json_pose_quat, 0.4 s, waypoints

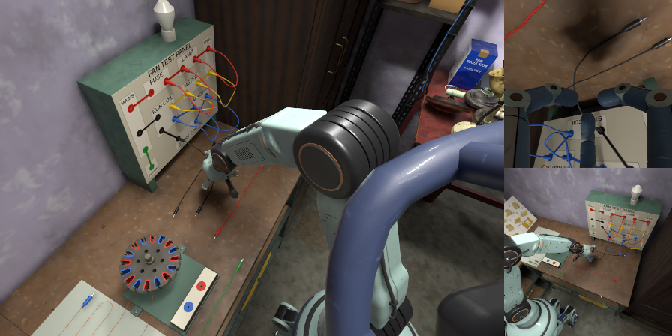R 475 -216 138, 40 -25 -88, 82 52 23, 26, tips 0 -21 132, 18 10 132, -19 10 132. Base. Camera 140 236 852, 26 -58 -77, -88 -46 5
{"arm": {"position": [0.475, -0.216, 0.138], "rotation": [0.244, 0.492, 0.836, -0.005], "gripper": 0.026, "thumb": [0.000, -0.021, 0.132], "index": [0.018, 0.010, 0.132], "middle": [-0.019, 0.010, 0.132]}, "base": [0.000, 0.000, 0.000]}

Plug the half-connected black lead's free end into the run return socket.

{"arm": {"position": [0.476, -0.200, 0.124], "rotation": [0.145, 0.705, 0.694, 0.035], "index": [0.018, 0.010, 0.133], "middle": [-0.019, 0.011, 0.132]}}
